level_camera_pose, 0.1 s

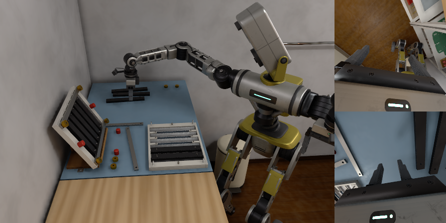R -201 731 1317, -7 100 -1, -12 0 99, 40. L 501 596 664, 0 100 0, -71 0 71, 110. Base. Camera 818, 0 53 85, 100 0 0
R450683579493600499488500599040 L625649416500600500429500571110 B500500500

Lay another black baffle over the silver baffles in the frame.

R440683591487599498487500599040
